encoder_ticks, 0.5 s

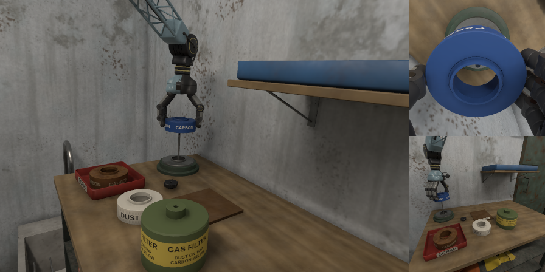R joints -5 55 16 67 -16 61 -115, 881 203 194, -1 0 -100, -74 67 0, 114, tips 0 -71 176, 30 61 178, 0 66 178, -30 60 178. Torso joints 592. Camera 360 -614 379, 60 76 -24, 79 -61 6
1988,2675,2235,2808,1870,2738,740,114,0,-71,176,30,61,178,0,66,178,-30,60,178,592

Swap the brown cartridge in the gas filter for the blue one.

1984,2740,2226,2814,1855,2667,749,99,0,-63,177,30,56,178,0,58,178,-30,58,178,592
